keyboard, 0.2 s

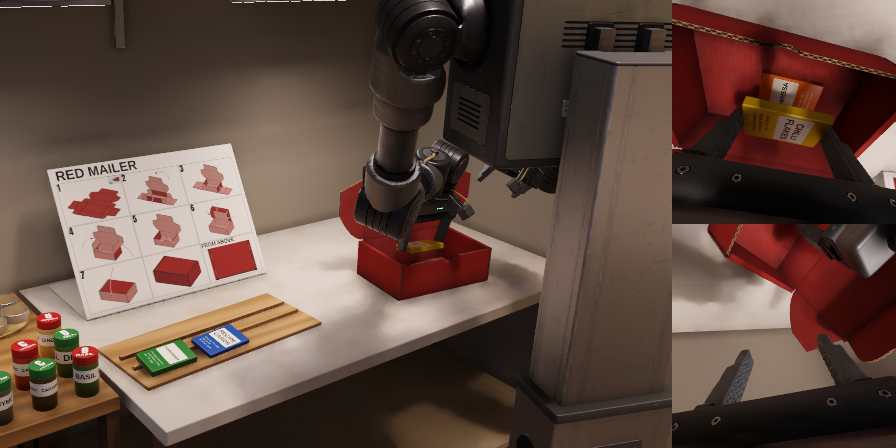R 386 521 1746, -29 66 70, -92 -40 0, 76. L 220 651 1707, -15 96 23, -85 -1 -52, 89. Base. Camera 741, 2 34 94, 100 -5 0

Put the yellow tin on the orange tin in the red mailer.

L> a1 f33 x11
